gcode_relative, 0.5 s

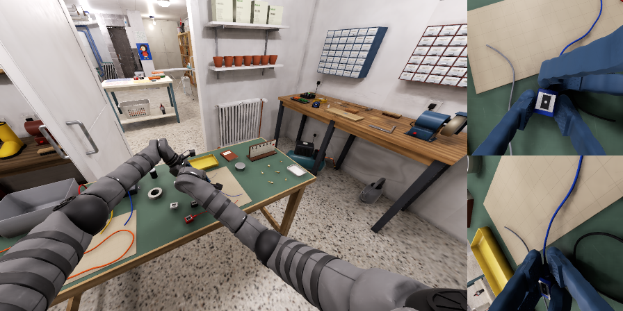R 677 -28 28, 63 -24 -74, -71 22 -67, 6. L 694 11 32, -4 -52 -85, -96 24 -11, 24. Camera 105 -22 594, 79 -20 -58, -25 -97 0

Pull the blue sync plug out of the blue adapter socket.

T1 G91 G1 X-3.5 Y-8.9 Z0.1 A0.0 B0.0 C0.0 S0.1
T2 G91 G1 X0.3 Y1.3 Z0.1 A0.0 B0.0 C0.0 S1.0
